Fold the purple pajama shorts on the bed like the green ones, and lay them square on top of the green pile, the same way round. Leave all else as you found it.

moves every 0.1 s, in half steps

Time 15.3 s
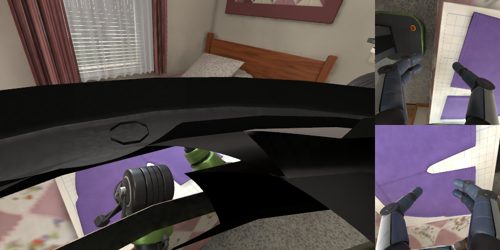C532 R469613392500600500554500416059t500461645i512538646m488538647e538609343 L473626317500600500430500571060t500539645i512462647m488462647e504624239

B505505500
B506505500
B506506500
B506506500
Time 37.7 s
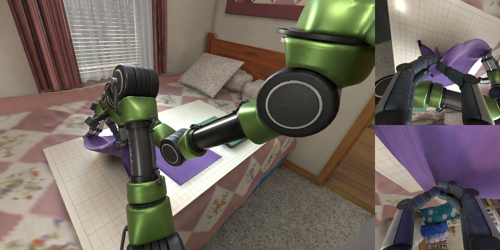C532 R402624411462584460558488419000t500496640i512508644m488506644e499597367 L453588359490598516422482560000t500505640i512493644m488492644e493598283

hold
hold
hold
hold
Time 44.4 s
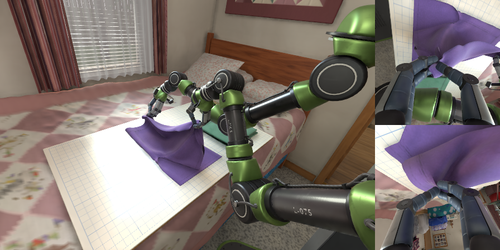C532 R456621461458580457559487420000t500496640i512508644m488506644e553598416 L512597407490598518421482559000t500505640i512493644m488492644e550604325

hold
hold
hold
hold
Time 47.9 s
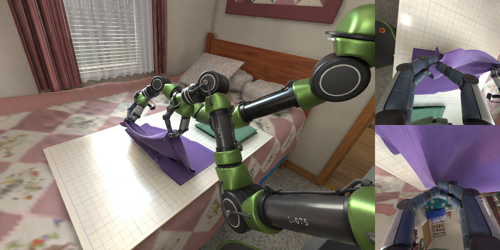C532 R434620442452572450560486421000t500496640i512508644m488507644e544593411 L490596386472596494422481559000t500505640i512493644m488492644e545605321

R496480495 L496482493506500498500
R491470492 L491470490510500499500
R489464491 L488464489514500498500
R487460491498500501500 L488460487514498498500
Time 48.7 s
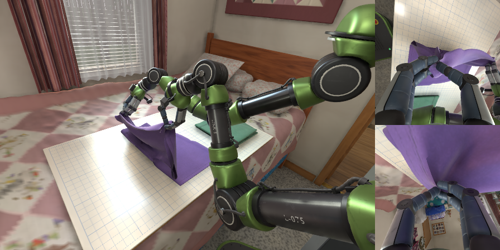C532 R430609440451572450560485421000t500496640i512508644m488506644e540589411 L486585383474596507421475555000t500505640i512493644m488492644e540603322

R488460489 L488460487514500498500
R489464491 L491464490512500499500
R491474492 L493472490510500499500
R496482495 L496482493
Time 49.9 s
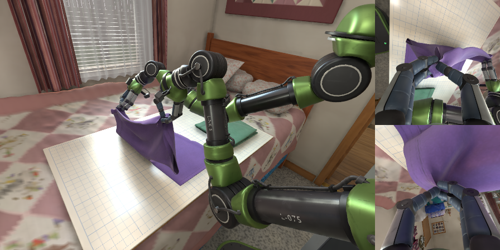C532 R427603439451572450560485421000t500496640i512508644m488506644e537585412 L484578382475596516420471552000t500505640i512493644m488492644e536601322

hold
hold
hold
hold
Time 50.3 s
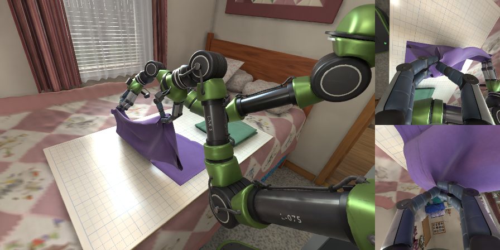C532 R427603439451572450560485421000t500496640i512508644m488506644e537585412 L484578382475596516420471552000t500505640i512493644m488492644e536601322

hold
hold
hold
hold
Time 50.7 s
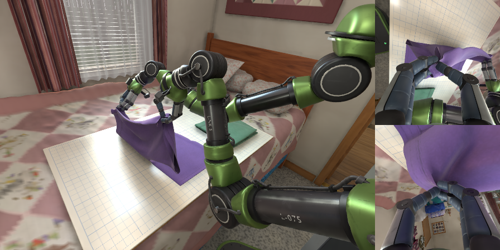C532 R427603439451572450560485421000t500496640i512508644m488506644e537585412 L484578382475596516420471552000t500505640i512493644m488492644e536601322

hold
hold
hold
hold
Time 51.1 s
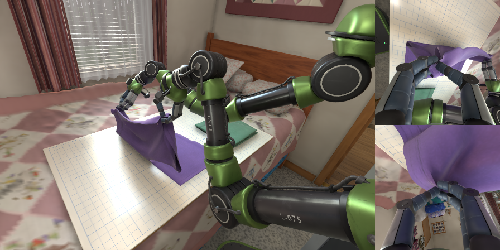C532 R427603439451572450560485421000t500496640i512508644m488506644e537585412 L484578382475596516420471552000t500505640i512493644m488492644e536601322

hold
hold
hold
hold
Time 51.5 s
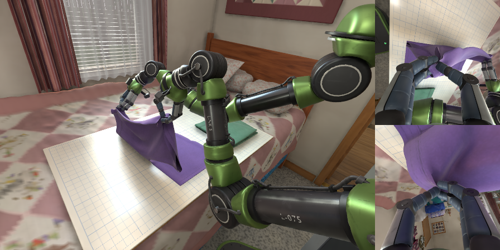C532 R427603439451572450560485421000t500496640i512508644m488506644e537585412 L484578382475596516420471552000t500505640i512493644m488492644e536601322

hold
hold
hold
hold
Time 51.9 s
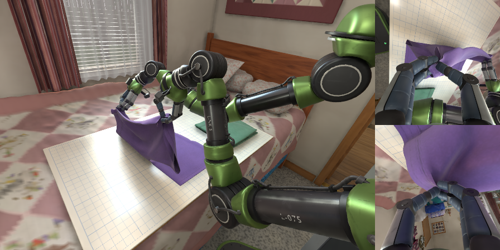C532 R427603439451572450560485421000t500496640i512508644m488506644e537585412 L484578382475596516420471552000t500505640i512493644m488492644e536601322

hold
hold
hold
hold
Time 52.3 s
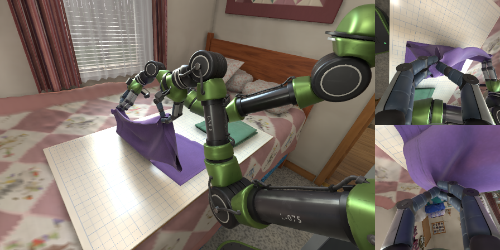C532 R427603439451572450560485421000t500496640i512508644m488506644e537585412 L484578382475596516420471552000t500505640i512493644m488492644e536601322

hold
R502504499 L504506499
R504512499 L504518501
R506522500501500502500 L507532502496498501500
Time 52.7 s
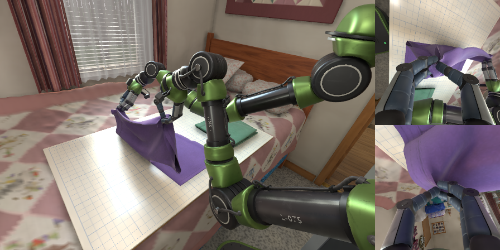C532 R428604439451572450560485421000t500496640i512508644m488506644e537586412 L484579382475596516420471552000t500505640i512493644m488492644e537602322

R507528502499500502500 L509540504
R510532506 L512546507494500502500
R512536507 L515548510494500502500
R515536508 L518550513494500502500
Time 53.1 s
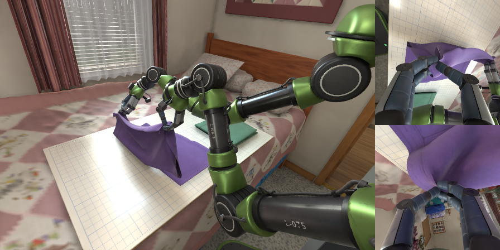C532 R429610440451571449560485421000t500496640i512508644m488506644e539588412 L485587383474596512420472553000t500505640i512493644m488492644e540605319

R515536510501500502500 L521550515494500502500
R516536512499500502500 L523550516
R518538513 L524548518494500502500
R519538515 L527550521494500502500
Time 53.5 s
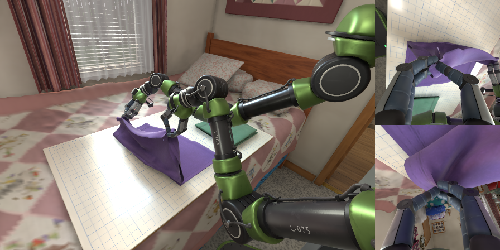C532 R431617443450570449560485422000t500496640i512508644m488506644e542591412 L489597387474596509420473554000t500505640i512493644m488492644e545608317

R521536517501500502500 L528548525494500502500
R524536518 L530548527496500501500
R524534518 L530546527496500501500
R521528515 L527538523497500503500
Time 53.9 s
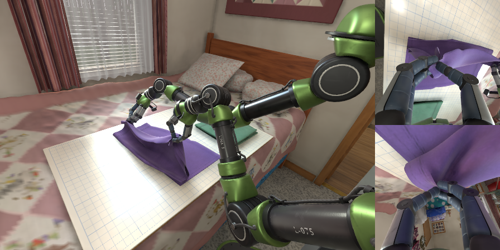C532 R435624446450570449560486422000t500496640i512508644m488506644e545593413 L494606392473596505420475555000t500505640i512493644m488492644e549610316

R516520512499500502500 L522528519
R510512507 L515516510498500501500
hold
hold
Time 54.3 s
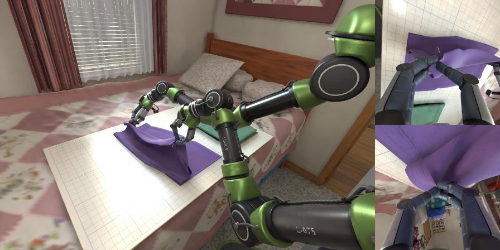C532 R437627448449569448560486422000t500496640i512508644m488506644e547594413 L497610394472596504420475555000t500505640i512493644m488492644e551610316

R501498498
hold
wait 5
R504502501 L504506501
R507510504 L510516506501502498500
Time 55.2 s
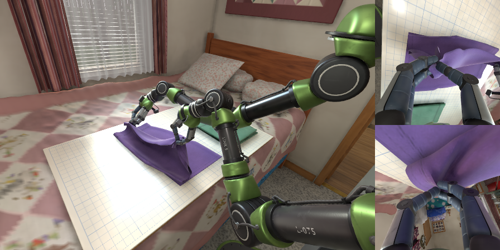C532 R437627448449569448560486422000t500496640i512508644m488506644e547594413 L497610395473596504420475555000t500505640i512493644m488492644e551610316

R513518509 L518528512503502495500
R516524512 L522536519503502495500
R519526515 L525540522504502493500
R521528517 L528542525504504493500
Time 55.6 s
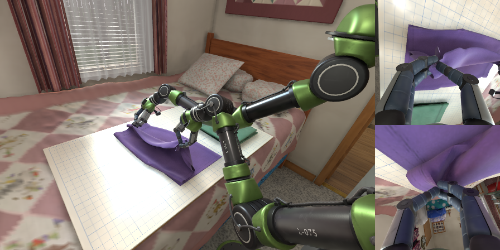C532 R440632451449569448561486422000t500496640i512508644m488507644e548595414 L501617398476597506420477556000t500505640i512493644m488492644e552611315

R524526518 L530542527504504493500
R524524520 L531540529504504493500
R525522522 L531538529504504493500
R527520523 L531536529506504492500
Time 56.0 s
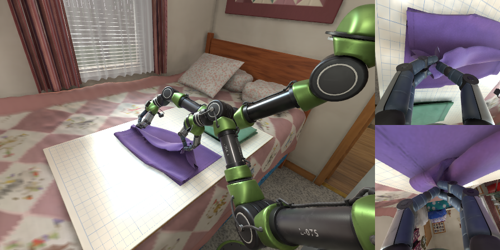C532 R444636454449569448561486422000t500496640i512508644m488507644e551596416 L506624403480598508421479557000t500505640i512493644m488492644e554611315

R528518525 L533536530506504492500
R529516523 L534534532504504493500
R530516525 L536532531504504493500
R530514527 L536530533504504493500
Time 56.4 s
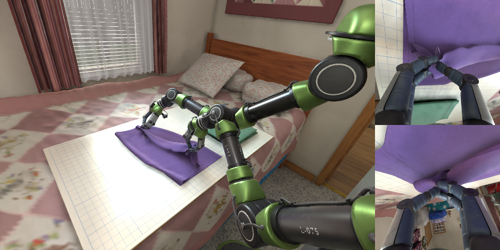C532 R449640460449569448560486422000t500496640i512508644m488506644e553597417 L512631410486598511421482559000t500505640i512493644m488492644e555611315

R530510527498500501500 L535528534504502493500
R530508527 L532524532504502493500
R526504524 L529520527504502493500
R519502517 L524514520
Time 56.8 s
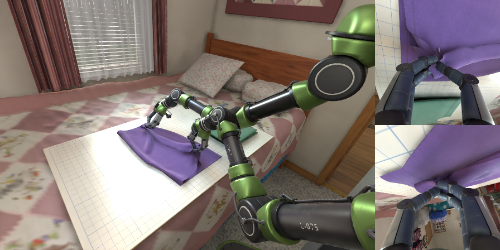C532 R454642465449568447561485422000t500496640i512508644m488506644e555597420 L518636416490599513421485559000t500505640i512493644m488492644e556610318

R513500509 L513508511503502497500
R507498502
hold
L501498498
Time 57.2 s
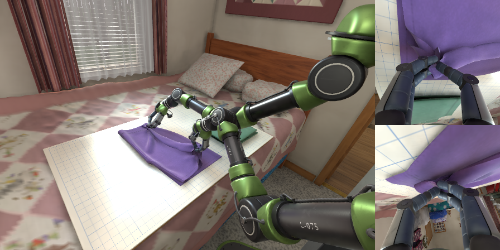C532 R455642466449568448561485422000t500496640i512508644m488506644e556597420 L519636417491599514421485560000t500505640i512493644m488492644e556610318

hold
hold
R499498496 L499498496 B500499500
R498498494 L498498494 B499498500
R496498493 L496498493 B498497500
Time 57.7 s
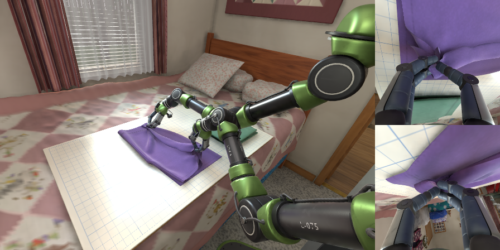C532 R455642466449568448561485422000t500496640i512508644m488506644e556597421 L519636417491599514421485560000t500505640i512493644m488492644e557610318

R495496491 L493498491 B498496500
R492496488 L490498488 B497495500
R488498487 L487498485 B496493500
R487498485 L487498483 B496492500
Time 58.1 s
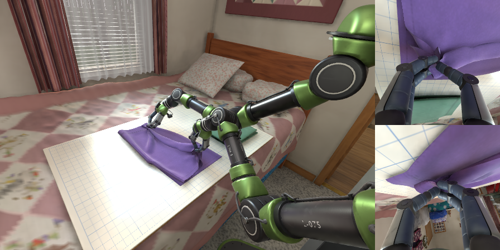C532 R455642466449568448561485422000t500496640i512508644m488506644e557597422 L519636417491599514421484560000t500505640i512493644m488492644e558611319

R485496483 L487498483 B496491500
R484498482 L484498482 B495490500
R481496478 L481498478 B494489500
R481496476 L479498477 B494489500
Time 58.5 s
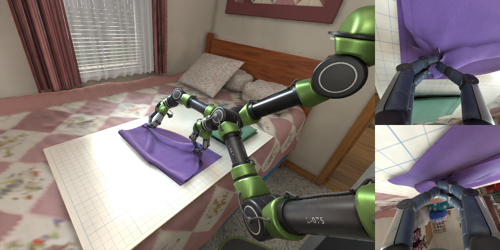C532 R456642466449568447561485422000t500496640i512508644m488506644e559596424 L520636417491599514421485560000t500505640i512493644m488492644e561612320

R478496475 L478498475 B494488500
R476498474 L476498476 B493487500
R474498474 L474498474 B493486500
R476498474 L474498474 B493486500
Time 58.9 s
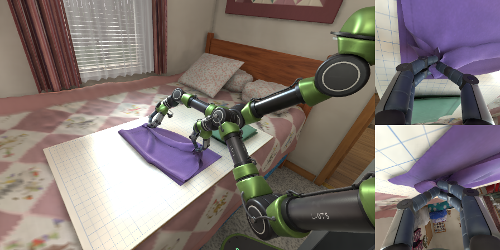C532 R456642467449568447561485422000t500496640i512508644m488506644e561596427 L520636418491599514421485560000t500505640i512493644m488492644e564613322

R473496472 L473498472 B493486500
R473498470 L473500470 B492486500
R473496470 L473498470 B492485500
R473496470 L473498470 B492485500
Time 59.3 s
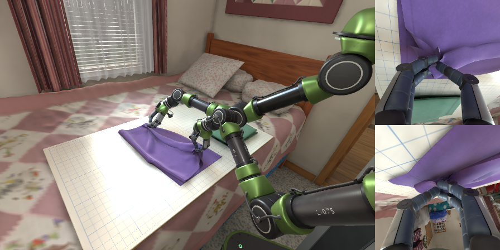C532 R456642467449568448561485422000t500496640i512508644m488507644e564594430 L520636418491599514421484560000t500505640i512493644m488492644e568614323

R473496470 L471498471 B492485500
R473498470 L473500470 B492485500
R473498470 L473498470 B493485500
R473498472 L473498472 B493486500
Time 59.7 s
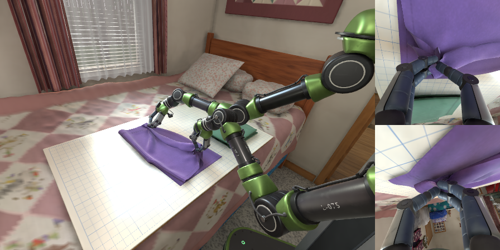C532 R456642467449568447561485422000t500496640i512508644m488507644e566593433 L520636418491599514421484560000t500505640i512493644m488492644e572615326

R474496474 L473498472 B493486500
R476496474 L476498474 B493487500
R478496473t500521487 L476496476 B493488500
R480498474 L479498477 B494488500
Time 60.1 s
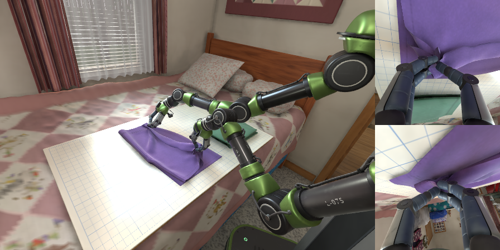C532 R456642467449568447561485422000t500496640i512508644m488507644e568591436 L520636418491599514421484560000t500505640i512493644m488492644e575616328

R481498476 L479498477 B495489500
R482498480m500482490 L479500479 B495490500
R482498482 L482498480 B495491500
R486496481 L487498483500500500500 B496492500
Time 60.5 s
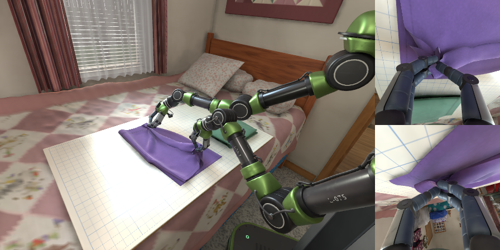C532 R456642467449568447561485422000t500496640i512508644m488507644e569589439 L520636418491599514421485560000t500505640i512493644m488492644e578616329

R487496485 L487498485 B496493500
R490496486 L488498487 B497494500
R492496488 L490498488 B497495500
R495496491 L493498491 B498496500
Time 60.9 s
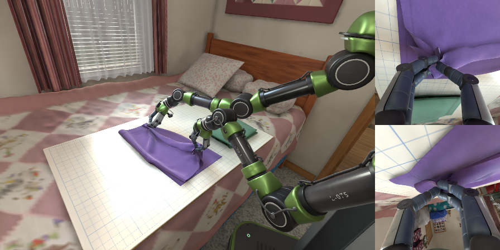C532 R456642467449568448561485422000t500496640i512508644m488507644e569588440 L520636418492599514421485560000t500505640i512493644m488492644e580617331

R498498492
L499498496
hold
hold
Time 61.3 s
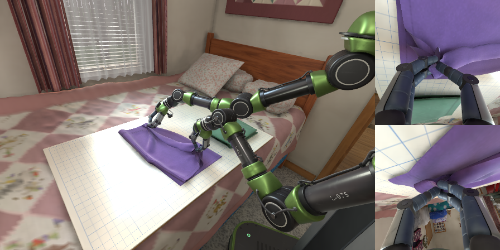C532 R455642466449568448561485422000t500496640i512508644m488507644e569587440 L520636418492599514421485560000t500505640i512493644m488492644e580617331

hold
hold
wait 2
L504502501499500502500
R504496499501500502500 L510506506497502505500
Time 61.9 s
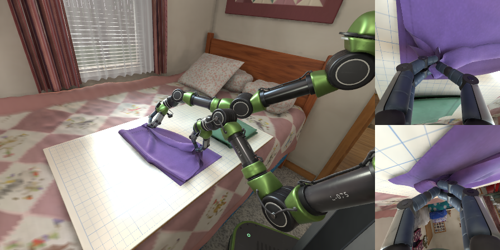C532 R455642467449568448561485422000t500496640i512508644m488507644e570587440 L520637418491599514422485560000t500505640i512493644m488492644e580617331

R504496501499500502500 L518510512496502509500
R507498502499500504500 L523512514495504512500
R507496502499500504500 L526514518494504514500
R507498502499500504500 L524514518492504515500
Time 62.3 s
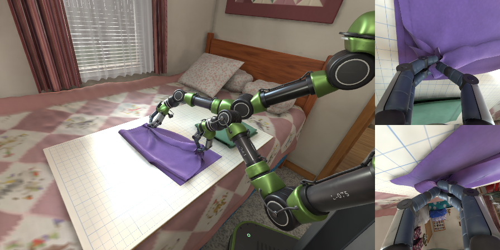C532 R456642467448567447561486422000t500496640i512508644m488507644e571589440 L523639421484598510424481562000t500505640i512493644m488492644e582617331

R504496501499500504500 L524512518492504515500
R506498500499500504500 L526510518494504514500
R506498500499500504500 L526510518494504514500
R507498502 L524510518494504514500
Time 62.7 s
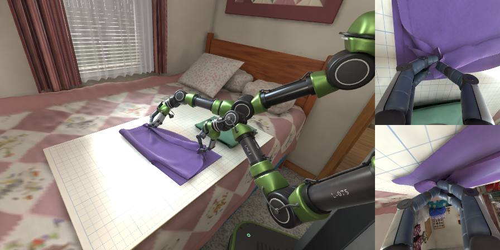C532 R457642468446565447561487422000t500496640i512508644m488507644e572590440 L527641424475597506427478565000t500505640i512493644m488492644e585617333

R507496502497500505500 L524508518494504514500
R507496502 L522506519494504514500
R506498500 L521504515495504512500
R504496501499500502500 L516502512496504509500
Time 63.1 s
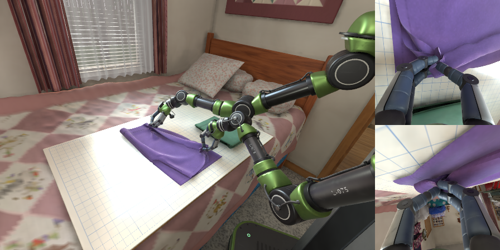C532 R458642468445563446562487422000t500496640i512508644m488507644e573591441 L531643428468595503431474568000t500505640i512493644m488492644e587617334

L510500506497502505500
hold
hold
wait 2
R501496496 L499498496
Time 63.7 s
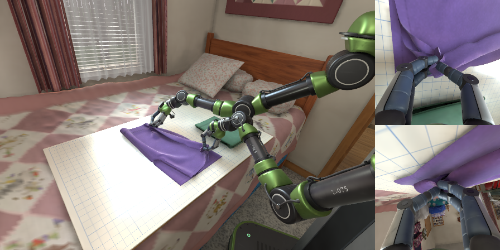C532 R458642469444563446562487422000t500496640i512508644m488507644e573591441 L531643428466594502432474568000t500505640i512493644m488492644e588616335

R498498494 L496500493499498502500
R495498491 L490500488497498503500t500479487
R493498490 L487500485495496504500
R493496490 L485500483493496504500
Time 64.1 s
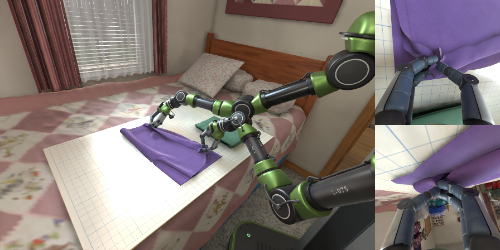C532 R457642468444563446562487422000t500496640i512508644m488507644e572590441 L530643427465594500431474568000t500505640i512493644m488492644e588616335

R495498489 L485500483493496504500
R495498489502502501500 L484500482493496506500
R492498488 L484500482493496506500
R492498488 L484500482493496504500
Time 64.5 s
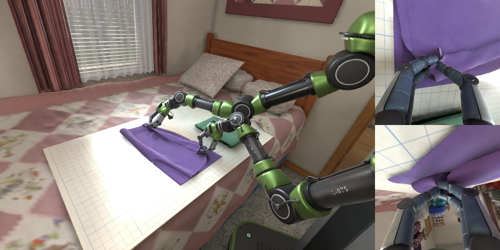C532 R455642466444563447561488422000t500496640i512508644m488507644e572590440 L527643424462592494430475567000t500505640i512493644m488492644e587616335

R492496488 L484498482493496504500
R493498490 L485498483495496504500
R493498490 L487500483495496505500
R495498491 L487500485495498505500
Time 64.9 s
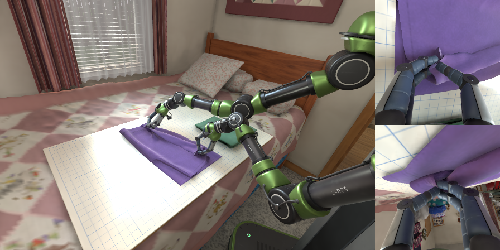C532 R454642465444563447561488422000t500496640i512508644m488507644e571589439 L524643421460591490429476567000t500505640i512493644m488492644e587616335

R498496492 L490500488495498504500
hold
hold
R501498498
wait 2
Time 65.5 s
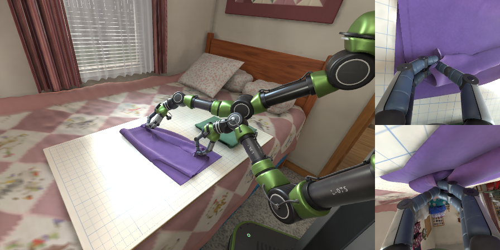C532 R453642464444563447561488422000t500496640i512508644m488507644e570589439 L523643420459590488429477567000t500505640i512493644m488492644e586616335

R498492492 L493486490504498499500
R495488489502500499500 L484472480507498496500
R489482484 L472456468512496492500
R489478482504500499500 L466446460514496490500
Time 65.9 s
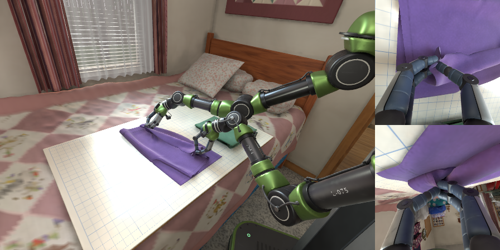C532 R452641463444563447561489422000t500496640i512508644m488507644e570589438 L520640417461592491428476565000t500505640i512493644m488492644e585617334

R486474479 L463440457515494487500
R486474481504500499500 L461438457515494487500
R486474481504500499500 L461438457514494490500
R486474481 L461436457514496490500
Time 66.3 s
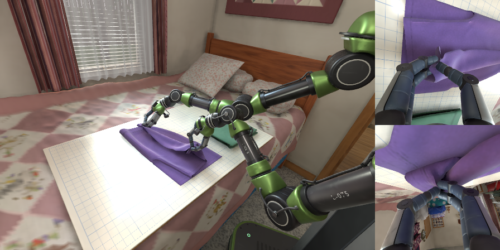C532 R449637460444565448561490421000t500496640i512508644m488507644e569588437 L513629410469595499424476560000t500505640i512493644m488492644e582617331

R486474479504498499500 L461436457516496489500
R486474479504498499500 L461438459515494487500
R487478483 L467446464514494490500
R492482486502500499500 L475456470510496493500
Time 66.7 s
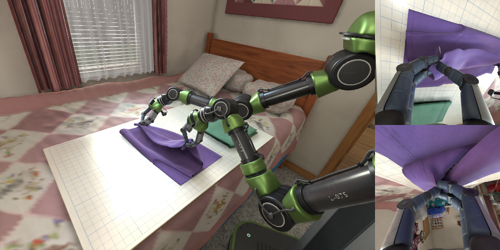C532 R447633457445566449562491422000t500496640i512508644m488507644e567587435 L507619404475597507420476555000t500505640i512493644m488492644e577616331

R495488491 L486474479
hold
hold
hold
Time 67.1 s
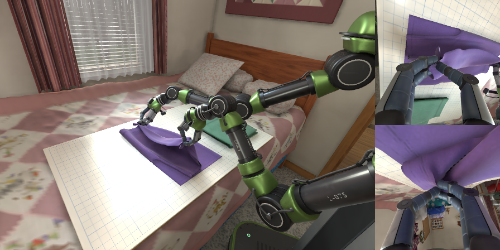C532 R446632456445567449561491422000t500496640i512508644m488507644e566587435 L505616401477597509420476554000t500505640i512493644m488492644e575616331

hold
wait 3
B501502500
B505510500
B512524500
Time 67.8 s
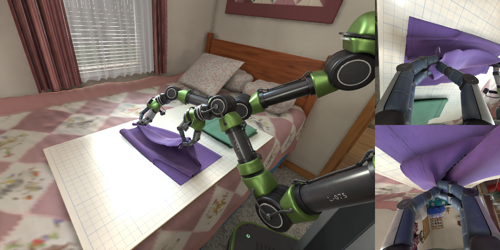C532 R444632455445566449561491422000t500496640i512508644m488507644e565587434 L503615400476597508420475554000t500505640i512493644m488492644e574616329

R498500492502500499500 B519537500
R495500489 L493502490501500498500 B523544500
L496500493 B523544500
B520538500
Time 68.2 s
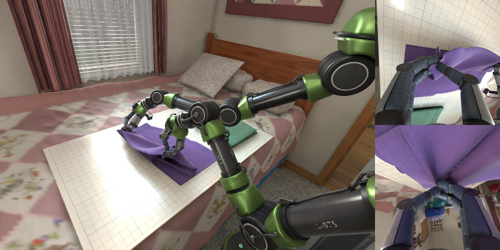C532 R428632439445567450561492422000t500496640i512508644m488507644e551587420 L486616384478597509419476554000t500505640i512493644m488492644e559615316

B514525500
B506510500
hold
hold
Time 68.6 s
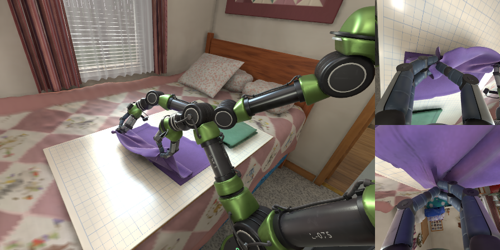C532 R425632437445567450561492421000t500496640i512508644m488507644e546587415 L484615382477597509419476554000t500505640i512493644m488492644e554615311

hold
hold
hold
hold
